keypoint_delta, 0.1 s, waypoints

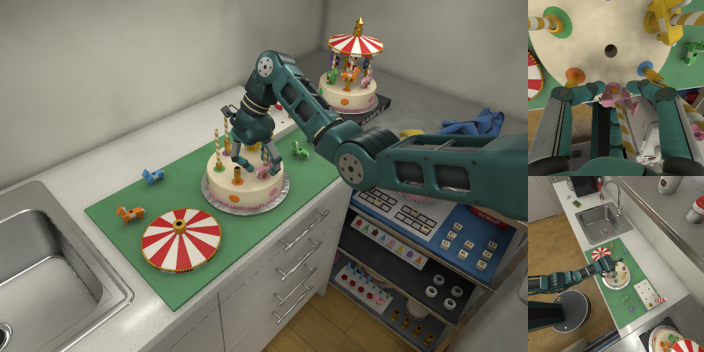R 6 537 654, 19 98 5, 95 -19 24, 44, tips 0 -27 152, 23 13 153, -32 19 153. Base. Camera 654, 2 66 75, 100 -2 0

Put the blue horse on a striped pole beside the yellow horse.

R500457500504500502495502499t500500500i501501500m507496500 B500500500
